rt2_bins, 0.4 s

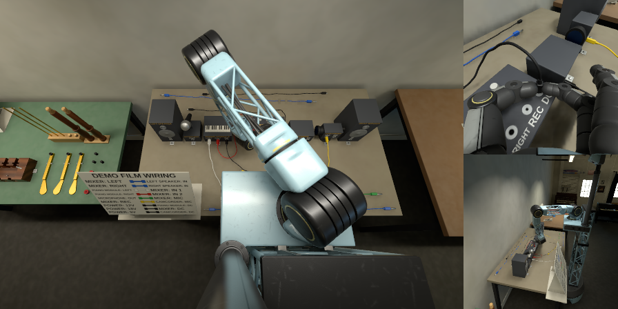R 542 -81 80, 43 -77 -47, -87 -50 2, 5, tips 0 -17 157, 30 94 177, 0 11 161, -30 93 177. Base. Head 0 69. Camera -4 204 1114, 36 0 -93, 0 -100 0

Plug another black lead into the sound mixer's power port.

0 128 128 125 128 128 128 255 128 128 128 128 128 128 128 128 128 128 128 128 128 128 128 128 128
